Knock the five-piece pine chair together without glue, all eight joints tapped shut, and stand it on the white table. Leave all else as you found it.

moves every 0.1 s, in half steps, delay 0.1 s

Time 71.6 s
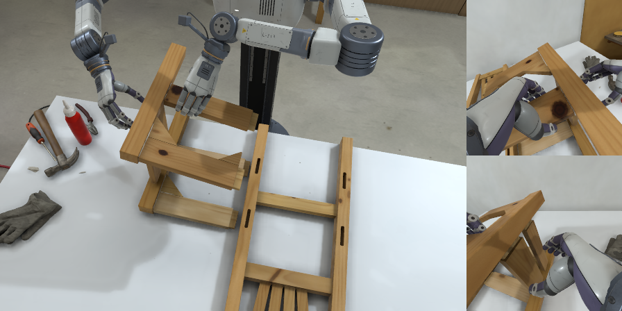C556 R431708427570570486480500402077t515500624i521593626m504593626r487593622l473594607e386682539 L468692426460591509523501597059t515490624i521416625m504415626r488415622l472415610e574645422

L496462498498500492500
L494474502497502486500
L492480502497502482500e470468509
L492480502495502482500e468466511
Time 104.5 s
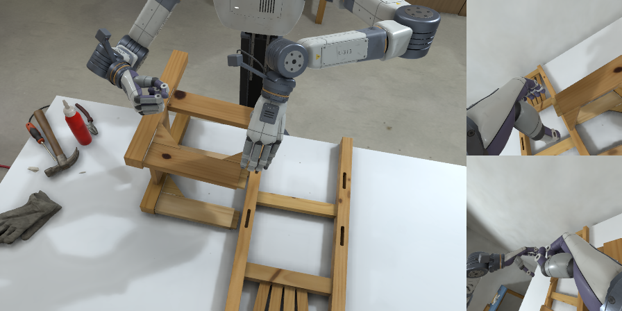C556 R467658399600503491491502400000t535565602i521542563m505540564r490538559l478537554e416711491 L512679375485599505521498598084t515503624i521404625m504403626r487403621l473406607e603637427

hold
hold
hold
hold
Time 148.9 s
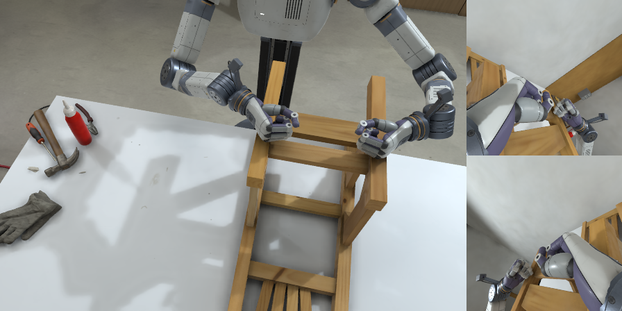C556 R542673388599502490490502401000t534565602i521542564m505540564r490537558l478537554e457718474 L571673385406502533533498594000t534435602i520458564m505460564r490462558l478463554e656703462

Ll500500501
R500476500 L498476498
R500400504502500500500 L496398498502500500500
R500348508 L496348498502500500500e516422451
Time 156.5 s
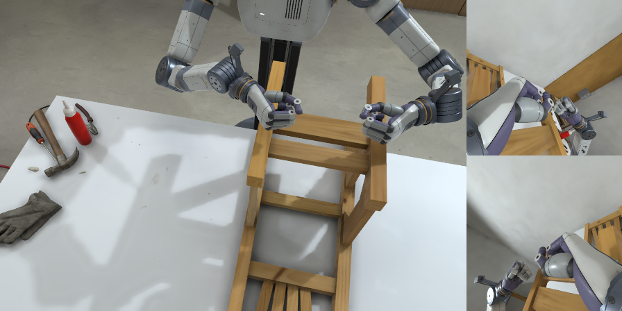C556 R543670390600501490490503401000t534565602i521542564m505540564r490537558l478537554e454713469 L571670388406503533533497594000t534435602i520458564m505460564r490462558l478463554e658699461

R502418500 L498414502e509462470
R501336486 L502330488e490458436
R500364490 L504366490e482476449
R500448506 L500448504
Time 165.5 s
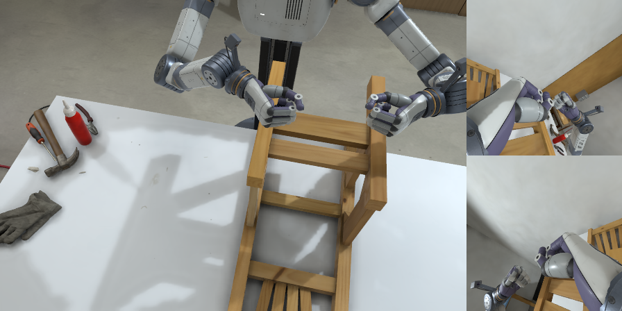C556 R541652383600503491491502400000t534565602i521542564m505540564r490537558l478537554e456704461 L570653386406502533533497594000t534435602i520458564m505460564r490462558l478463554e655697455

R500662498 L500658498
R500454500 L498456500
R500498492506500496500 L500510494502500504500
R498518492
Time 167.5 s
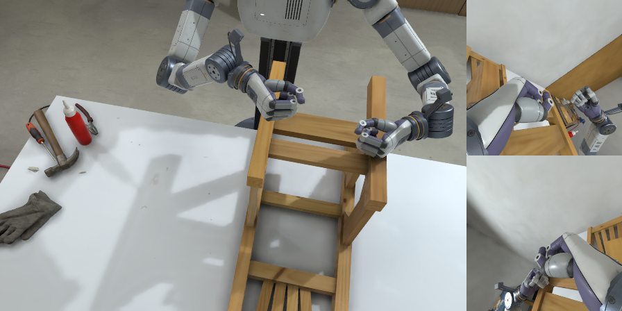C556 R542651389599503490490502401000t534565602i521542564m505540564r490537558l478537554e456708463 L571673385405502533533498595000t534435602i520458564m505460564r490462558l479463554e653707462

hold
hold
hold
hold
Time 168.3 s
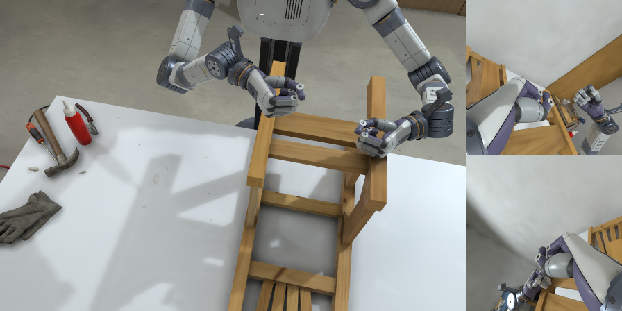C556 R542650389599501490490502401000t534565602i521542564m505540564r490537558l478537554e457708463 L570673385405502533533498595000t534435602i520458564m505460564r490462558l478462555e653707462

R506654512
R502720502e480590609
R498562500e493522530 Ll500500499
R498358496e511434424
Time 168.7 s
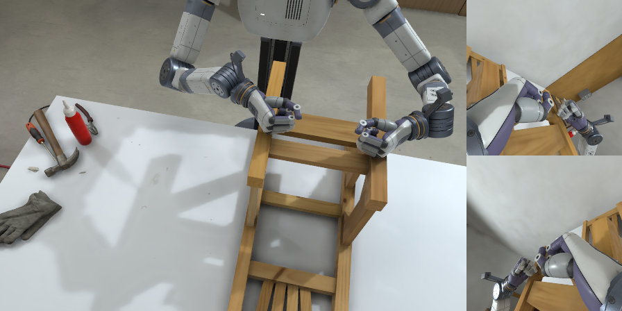C556 R543673392599500490490500401000t534565602i521542564m505540564r490537558l478537554e455720476 L571673385405502533533498595000t534435602i520458564m505460564r490462558l478462555e653707462

R500326494e523430417
R504410498 Ll500501500
hold
hold
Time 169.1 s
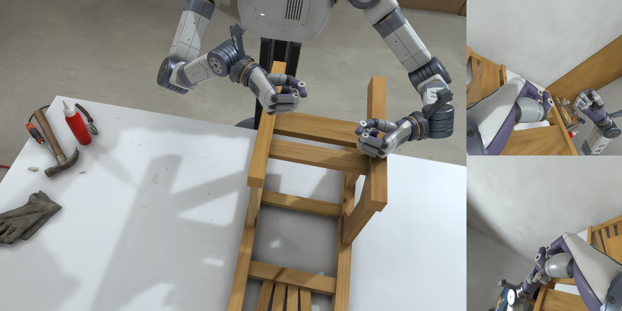C556 R544651392599503490490502401000t534565602i521542564m505540564r490537558l478537554e457709464 L571673385405502532532498595000t534435602i520458564m505460564r490462558l478462554e653707462

hold
hold
R502500500
hold
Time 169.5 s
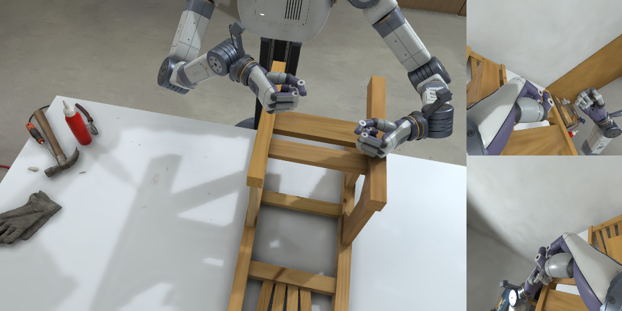C556 R543651392599501490490502401000t534565602i521542564m505540564r490537558l478537554e457709464 L570673385406502533533498595000t534435602i520458564m505460564r490462558l478463554e653707462

R498500496
R495502476
R490510450
R492614454
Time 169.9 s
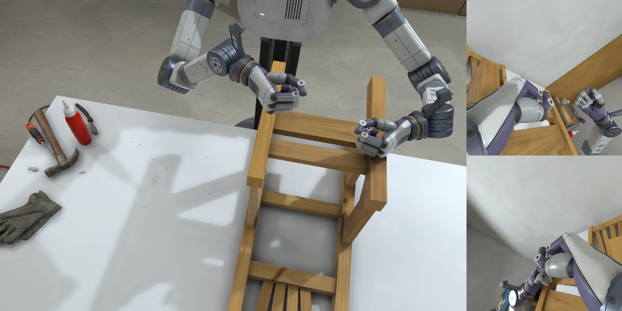C556 R543650391599501490490502401000t534565602i521542564m505540564r490537558l478537554e457708464 L570673385406502533533498594000t534435602i520458564m505460564r490462558l478463554e653707462

R497732476e483588593
R498608496
R498362500
R500324496
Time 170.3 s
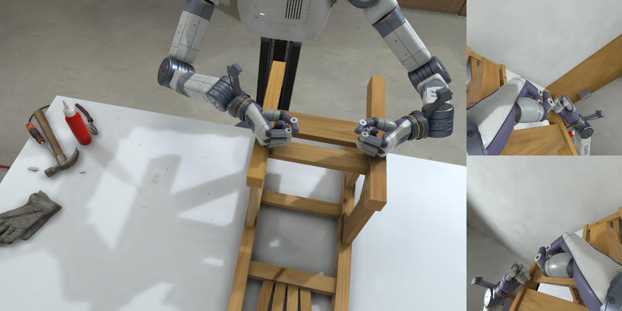C556 R542673385599504490490500400000t534565602i521542564m505540564r490537558l478537554e455715471 L570673386406502533533498594000t534435602i520458564m505460564r490462558l478463554e653707462

R504402500
R502482502
hold
hold
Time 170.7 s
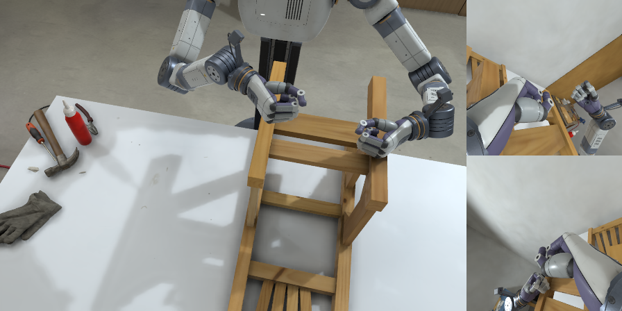C556 R542650385599502490490502401000t534565602i521542564m505540564r490537558l478537554e458706462 L571673385405502533533498595000t534435602i520458564m505460564r490462558l478463554e653707462

Ll500499500
R502500500
hold
hold
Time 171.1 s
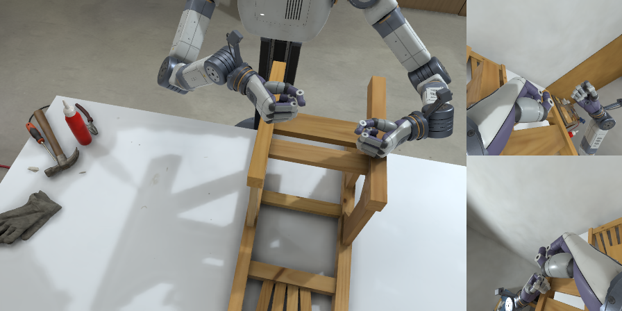C556 R542650385599501490490502401000t534565602i521542564m505540564r490537558l478537554e458706462 L571673385405502533533498595000t534435602i520458564m505460564r490462558l478462554e653707462

R503502520
R509524538 Ll500501500
R509634530e487574576
R506728510e478594611
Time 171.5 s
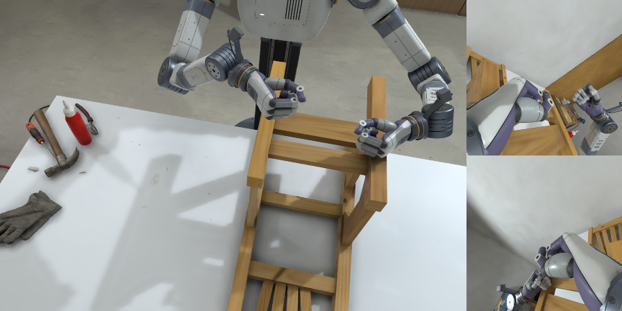C556 R542652389599501490490502401000t534565602i521542564m505540564r490537558l478537554e458709464 L570673385405502533533498595000t534435602i520458564m505460564r490462558l478462554e653707462

R500584500e492534542 Ll501500500
R498502498500500500500 L498502498500500500500
L502502496
hold
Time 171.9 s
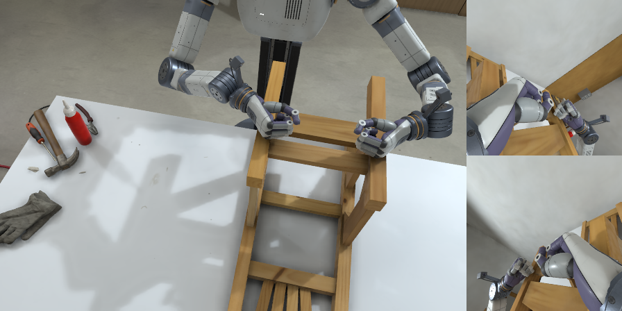C556 R543673391599502490490501401000t534565602i521542564m505540564r490537558l478537554e455719475 L570673385406502533533498594000t534435602i520458564m505460564r490462558l479463554e653707462

hold
R500502496
R500502496 Ll499500500
hold
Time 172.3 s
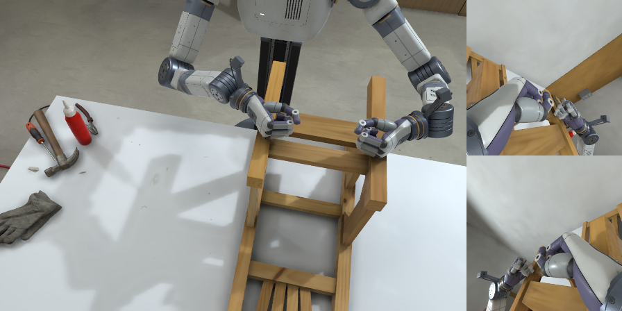C556 R543673391599502490490500400000t534565602i521542564m505540564r490537558l478537554e455719475 L570673385406502533533499594000t534435602i520458564m505460564r490462558l479462554e653707462

R495446476504500498500
R486356445506500498500
R486342445
R495420474 Ll501500500
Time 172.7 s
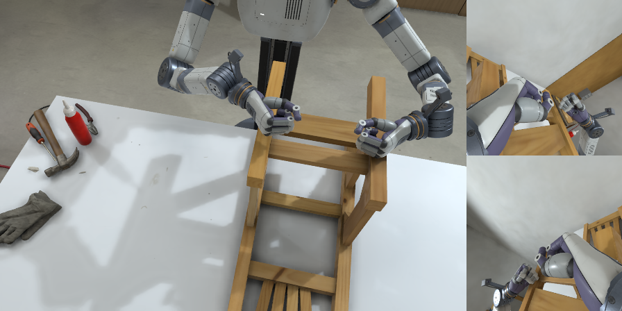C556 R542660385599502490490502401000t534565602i521542564m505540564r490537558l478537554e456711466 L570673385406502533533498595000t534435602i520458564m505460564r490462558l478462554e653707462

R498570492e493530528
R498720498e485596591
R498648500
R498408500
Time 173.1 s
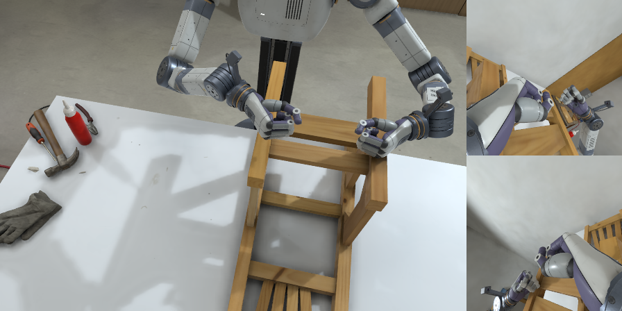C556 R541670382600502490490503401000t534565602i521542564m505540564r490537558l478537554e456713469 L571673385406502533533499594000t534435602i520458564m505460564r490462558l478462554e653707462

R504322498 L502502494
R506374502
R502470502
hold
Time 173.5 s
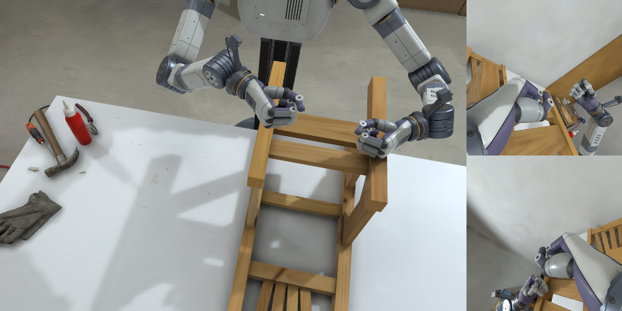C556 R541650382599503490490503401000t534565602i521542564m505540564r490537558l478537554e457704460 L571673385406502533533499595000t534435602i520458564m505460564r490462558l478462554e653707462

hold
hold
hold
hold
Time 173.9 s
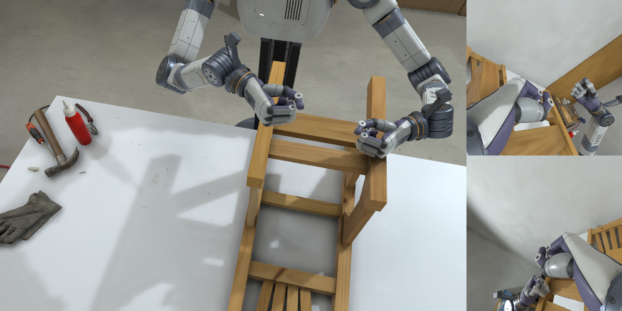C556 R541650382599502490490503401000t534565602i521542564m505540564r490537558l478537554e457704460 L570673385406502533533498595000t534435602i520458564m505460564r490462558l478462554e653707462

R500500500
hold
hold
R502502504
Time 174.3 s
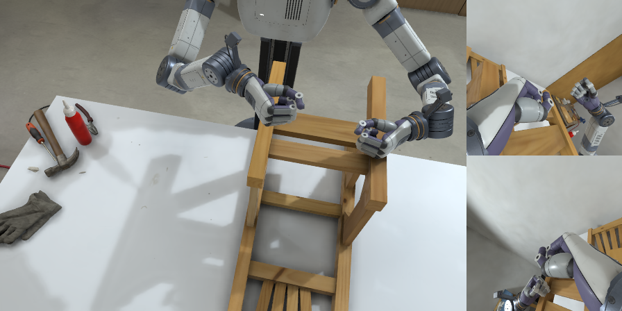C556 R541650382599502490490503401000t534565602i521542564m505540564r490537558l478537554e457704460 L570673385406502533533498594000t534435602i520458564m505460564r490462558l478462554e653707462

R507508528
R510534546500498502500
R509640536e481574577
R503724514e476592607
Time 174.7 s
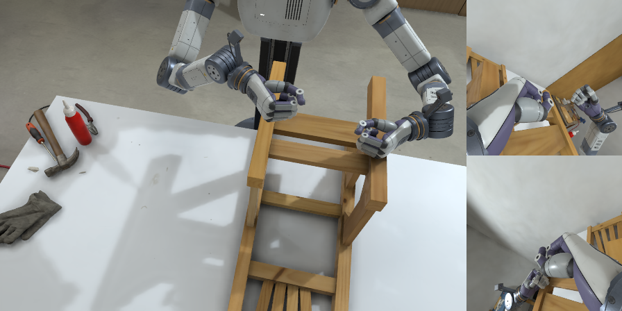C556 R542655389600502491491502400000t534565602i521542564m505540564r490537558l478537554e457708463 L570673385406502533533498595000t534435602i520458564m505460564r490462558l478462554e653707462

R500578502500500500500e493534538
R500360498e513438430
R502330494
R504416498
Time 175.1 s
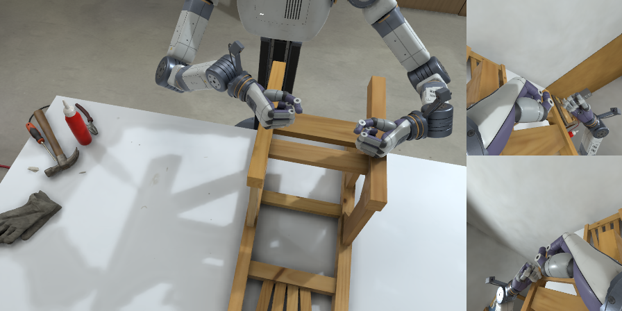C556 R542656389600504491491501400000t534565602i521542564m505540564r490537558l478537554e455712468 L570673385406502533533498594000t534435602i520458564m505460564r490462558l478462554e653707462

hold
hold
hold
hold
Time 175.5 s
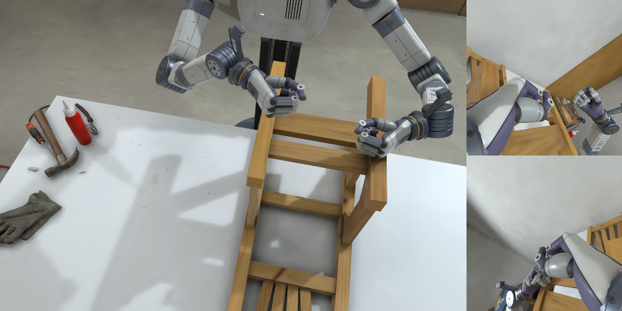C556 R542651390600503491491502400000t534565602i521542564m505540564r490537558l478537554e456707463 L570673385406502533533498594000t534435602i520458564m505460564r490462558l478462554e653707462

R504500512
R503522524
R501630518
R502722506e480592609
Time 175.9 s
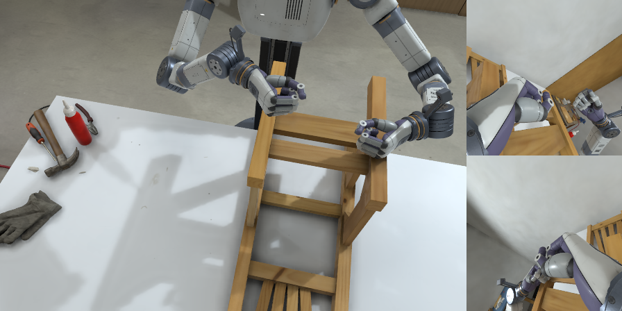C556 R543655393600503491490502400000t534565602i521542564m505540564r490537558l478537554e456709465 L571673385406502533533498594000t534435602i520458564m505460564r490462558l478462554e653707462

R500582500
R500366498
R502330494
R502408498
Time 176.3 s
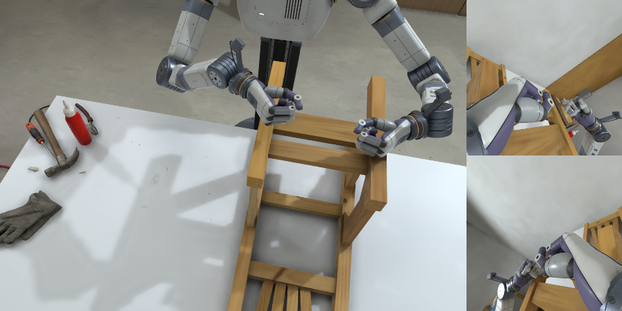C556 R543657393600504491491501400000t534565602i521542564m505540564r490537558l478537554e455714470 L570673385406502533533498594000t534435602i520458564m505460564r490462558l478462554e653707462

hold
hold
hold
hold
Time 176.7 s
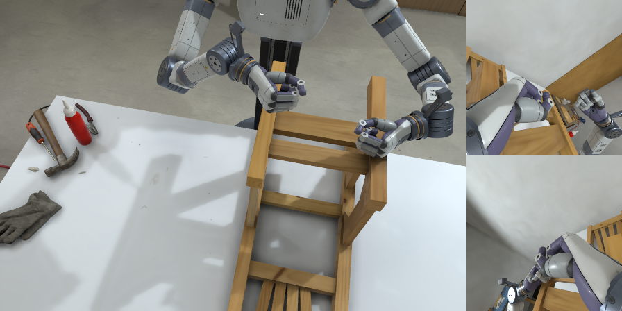C556 R543651393600503491491502400000t534565602i521542564m505540564r490537558l478537554e457709464 L570673385406502533533498594000t534435602i520458564m505460564r490462558l478462554e653707462

R497500470
R490522448
R490638454e488544548
R495720480e481582589
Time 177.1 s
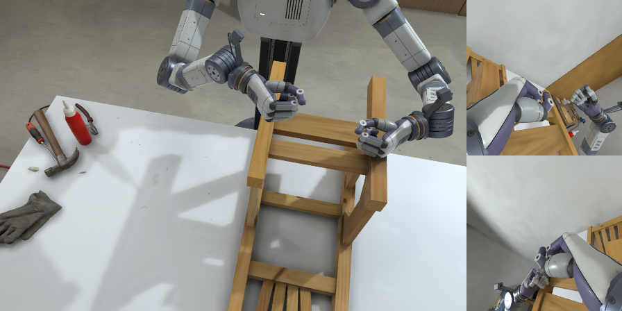C556 R542655386600503491491502400000t534565602i521542564m505540564r490537558l478537554e457708463 L571673385406502533533498594000t534435602i520458564m505460564r490462558l478462554e653707462

R498558498e495524526
R500354502e511434432
R502334496
R504426498
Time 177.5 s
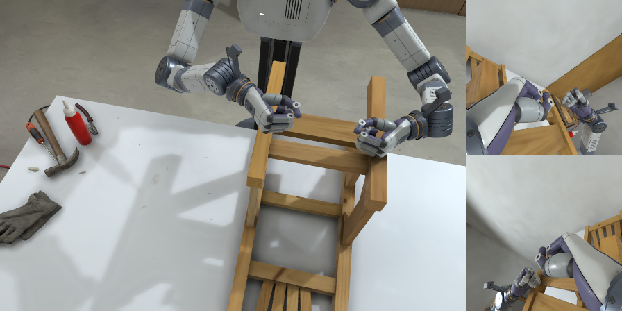C556 R541655385600504491491501400000t534565602i521542564m505540564r490537558l478537554e455710466 L570673385406502533533498595000t534435602i520458564m505460564r490462558l478462554e653707462

R500488502
hold
hold
hold
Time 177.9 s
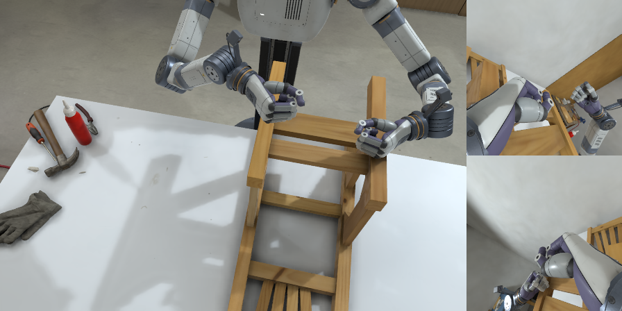C556 R541651386600503491491502400000t534565602i521542564m505540564r490537558l478537554e456706462 L570673385406502533533498594000t534435602i520458564m505460564r490462558l478462554e653707462

R507500520
R511522540
R507630530
R502722510e480594609
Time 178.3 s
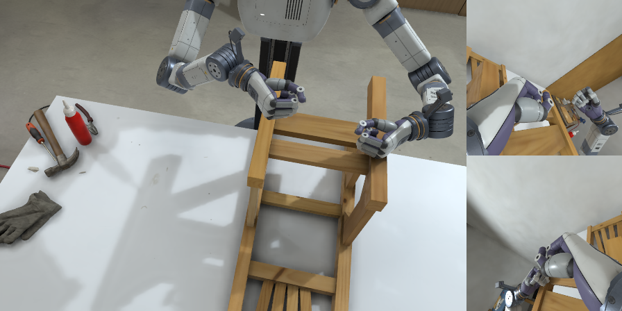C556 R543655391600503491491502400000t534565602i521542564m505540564r490537558l478537554e456708464 L571673385406502533533498595000t534435602i520458564m505460564r490462558l478462554e653707462

R498580500e491532540
R500502498500500500500 L500502498500500500500
R502508498 L502502496
hold
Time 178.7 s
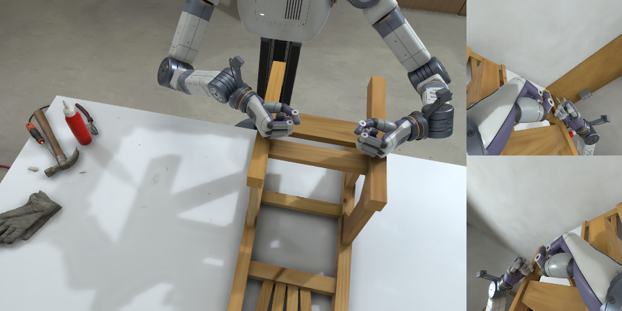C556 R543674391599503490490501400000t534565602i521542564m505540564r490537558l478537554e455718475 L570673385406502533533499595000t534435602i520458564m505460564r490462558l478462554e653707462

hold
hold
hold
R498486492
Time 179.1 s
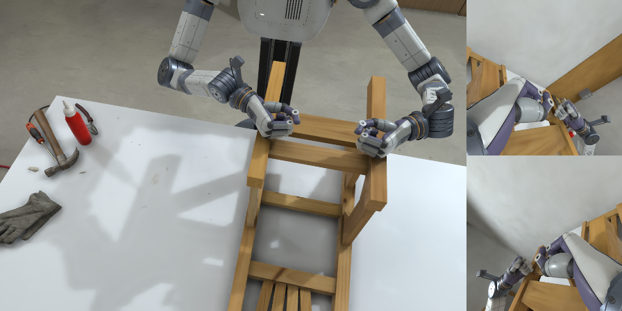C556 R543674391599503490490500400000t534565602i521542564m505540564r490537558l478537554e455718475 L570673385406502533533499595000t534435602i520458564m505460564r490462558l478462554e653707462

R491410466504500496500
R486338443
R492366456502500498500
R499470482
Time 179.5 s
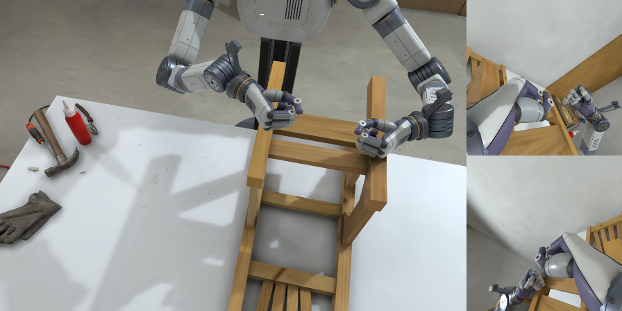C556 R541652383600502491491502400000t534565602i521542564m505540564r490537558l478537554e456709464 L570673385406502533533498595000t534435602i520458564m505460564r490462558l478462554e653707462

R498636498e490564558
R496726500e484596595
R498560500e497528528
R502344500e511428432
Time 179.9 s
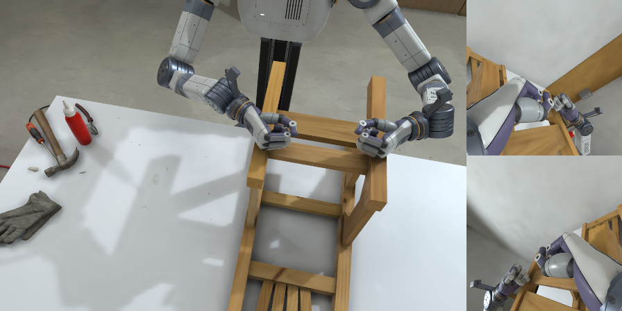C556 R541674383600502491491500400000t534565602i521542564m505540564r490537558l478537554e455715471 L570673385406503533533499594000t534435602i520458564m505460564r490462558l478462554e653707462

R502328498
R504426500
R500488502
hold
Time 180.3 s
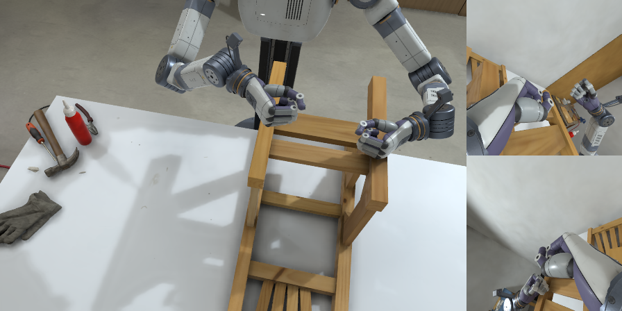C556 R541650383600503491491503400000t534565602i521542564m505540564r490537558l478537554e456704461 L571673385406502533533499594000t534435602i520458564m505460564r490462558l478462554e653707462

hold
hold
R509506526
R512534550498502502500
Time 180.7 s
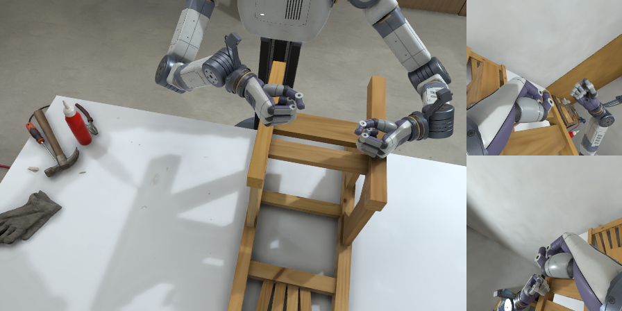C556 R541650383600502490490503400000t534565602i521542564m505540564r490537558l478537554e457704461 L571673385406502533533499595000t534435602i520458564m505460564r490462558l478462554e653707462

R507646538
R501720514
R500558500e491522526
R500356498
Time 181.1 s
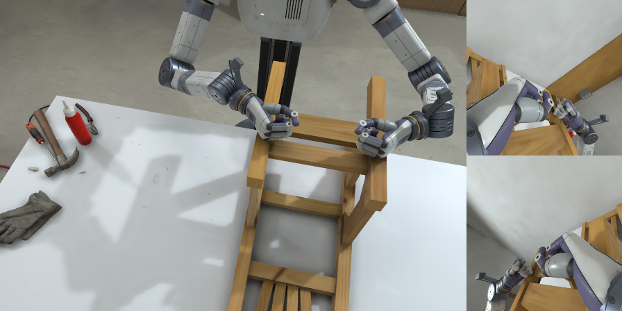C556 R542674390599503489489499401000t534565602i521542564m505540564r490537558l478537554e455719475 L570673385406503533533499594000t534435602i520458564m505460564r490462558l478462554e653707462

R500336496
R502422500
hold
hold
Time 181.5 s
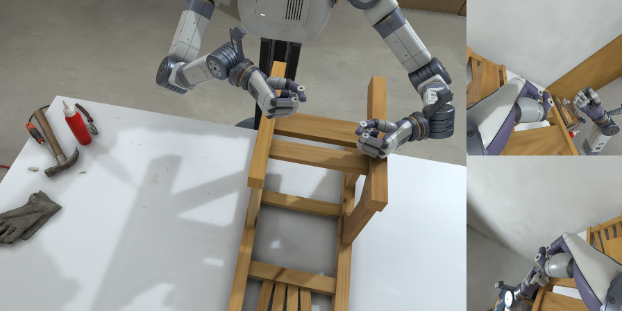C556 R543652390599503490490502401000t534565602i521542564m505540564r490537558l478537554e456708464 L571673385406502533533499594000t534435602i520458564m505460564r490462558l478462554e653707462

hold
R502500498
hold
R504502512
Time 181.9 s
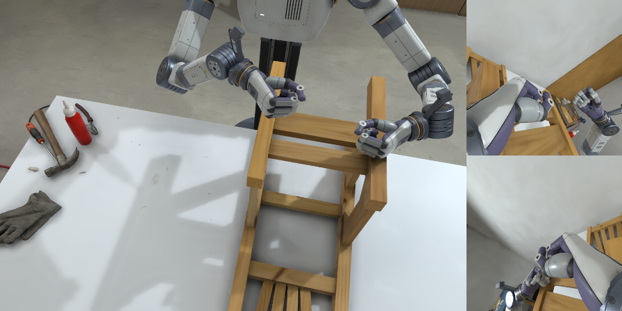C556 R543652390599503490490502401000t534565602i521542564m505540564r490537558l478537554e456708464 L570673385406502533533499595000t534435602i520458564m505460564r490462558l478462554e653707462

R503526522
R503636516
R502710506
R500556502e491520528
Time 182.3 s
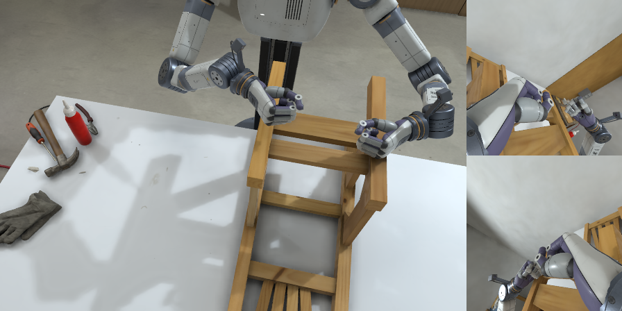C556 R543670393599503490490502401000t534565602i521542564m505540564r490537558l478537554e456715470 L571673385406502533533499594000t534435602i520458564m505460564r490462558l478462554e653707462

R500360498
R500342494
R502428498
R500488502
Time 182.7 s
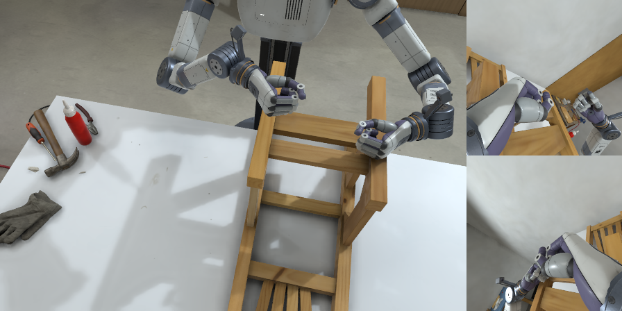C556 R543653393599504490490502401000t534565602i521542564m505540564r490537558l478537554e456710466 L571673384406502533533499595000t534435602i520458564m505460564r490462558l478462554e653707462

hold
hold
hold
hold
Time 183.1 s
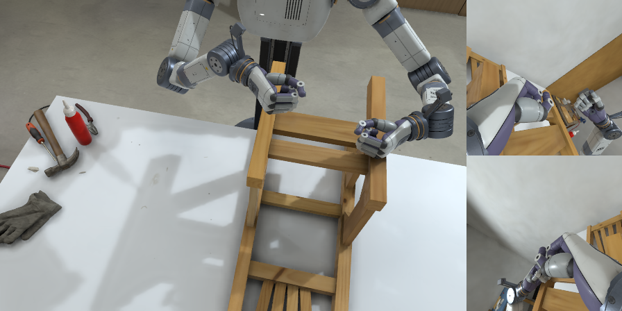C556 R543653393599503490490502401000t534565602i521542564m505540564r490537558l478537554e456710465 L570673385406502533533499594000t534435602i520458564m505460564r490462558l478462554e653707462

R500500500
hold
hold
hold
hold
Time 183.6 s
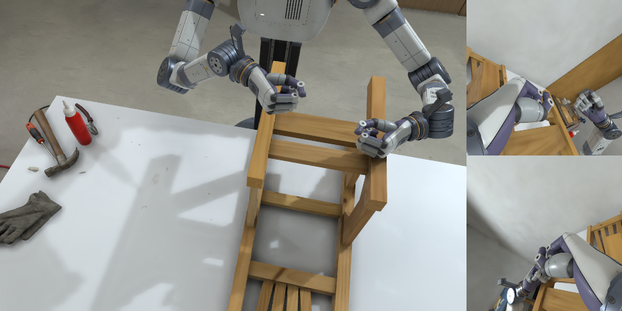C556 R543653393599503490490502401000t534565602i521542564m505540564r490537558l478537554e457710465 L570673385406502533533499594000t534435602i520458564m505460564r490462558l478462554e653707462

R495498472
R490518448
R492632456
R497714482
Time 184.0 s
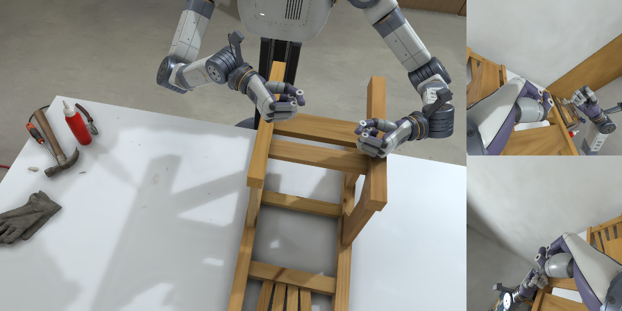C556 R542656386599503490490501401000t534565602i521542564m505540564r490537558l478537554e457708464 L571673385406502533533499594000t534435602i520458564m505460564r490462558l478462554e653707462

R498556500e493522524
R500356502
R500338496
R504426498502500496500
